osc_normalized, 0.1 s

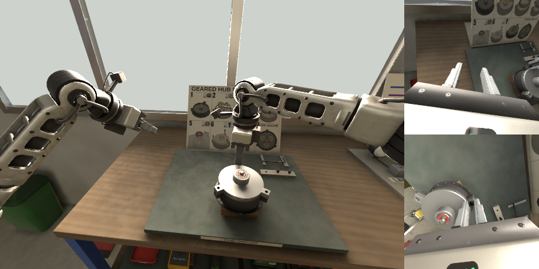R 526 -67 127, 0 0 -100, 97 -22 0, 14. L 536 218 215, 65 -28 -71, -39 -92 0, 44. Base. Camera 130 9 442, 86 8 -51, 10 -100 0

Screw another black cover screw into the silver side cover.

[0.014, -0.025, 0.017, 0.000, 0.000, 0.049, 0.75, 0.000, 0.000, 0.000, 0.000, 0.000, 0.000, 0.20, 0.000, 0.000, 0.000]
